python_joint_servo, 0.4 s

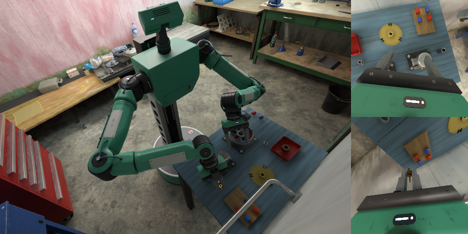R joints 81 46 -84 109 -121 78 -93, 650 -204 162, 46 1 -89, 34 92 19, 14. L joints 57 20 -58 117 -140 98 47, 570 3 184, 50 -23 -84, -42 -91 0, 80. Torso joints 627. Base. Camera 812 -440 885, -60 34 -72, 60 79 -14
right.servo_j([1.415, 0.802, -1.474, 1.896, -2.111, 1.360, -1.617])
right.gripper.move(0.014)
left.servo_j([0.988, 0.357, -1.006, 2.036, -2.443, 1.707, 0.826])
left.gripper.move(0.080)
torso.move(0.627)
base.move(0.000, 0.000, 0.000)

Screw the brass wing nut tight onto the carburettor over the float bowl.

right.servo_j([1.450, 0.626, -1.452, 1.866, -1.856, 1.564, -1.523])
right.gripper.move(0.000)
left.servo_j([1.002, 0.567, -0.944, 2.178, -2.342, 1.750, 0.927])
